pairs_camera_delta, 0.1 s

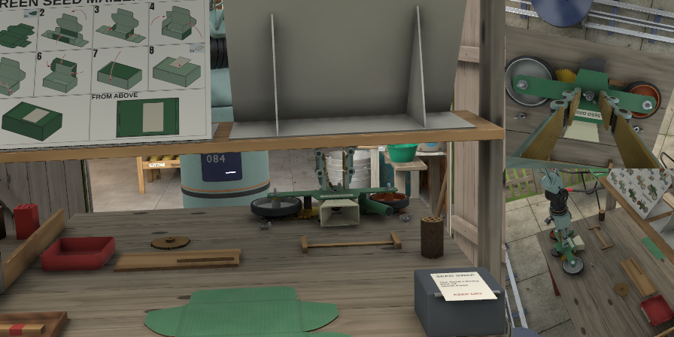R 206 27 1870, 6 98 21, 100 -6 0, 41. Camera 1363, -5 -98 -21

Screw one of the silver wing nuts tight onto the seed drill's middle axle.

position x=+0 y=+0 z=+0 rotation rx=-1.1 ry=-18.9 rz=-3.5
